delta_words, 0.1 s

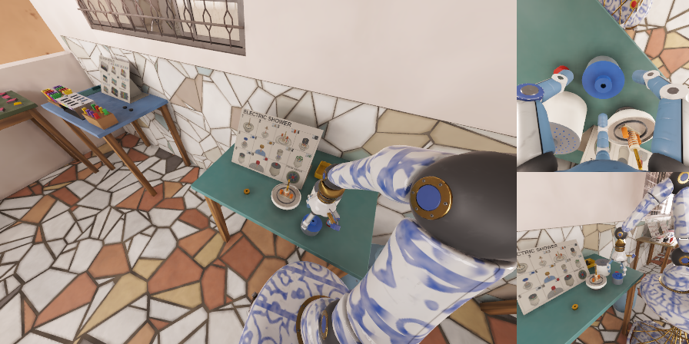R 220 623 312, 0 100 0, -94 0 33, 96, tips 0 -56 146, 48 28 146, -48 28 146. Base. Camera 1528, 0 75 66, 100 0 0

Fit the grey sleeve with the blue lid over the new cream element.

R down 6 tipaway 0 open 1t500500500i500500500m500500500 B500500500
